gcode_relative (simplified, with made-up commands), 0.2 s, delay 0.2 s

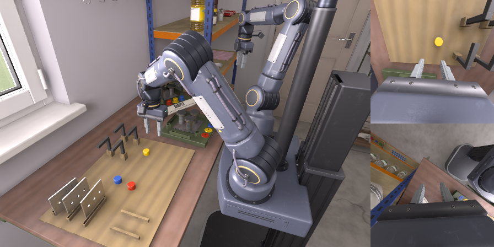R 191 -484 1113, 0 0 -100, -58 82 0, 40. L 461 40 959, 0 -1 -100, 100 -4 0, 42. Base. Camera 112 713 1482, 26 -80 -54, -95 -31 2

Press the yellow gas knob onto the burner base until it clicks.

T1 G91 G1 X0.4 Y0.0 Z-0.1
T2 G91 G1 X3.7 Y8.3 Z-18.5 A0.4 B0.4 C0.5 S42.1
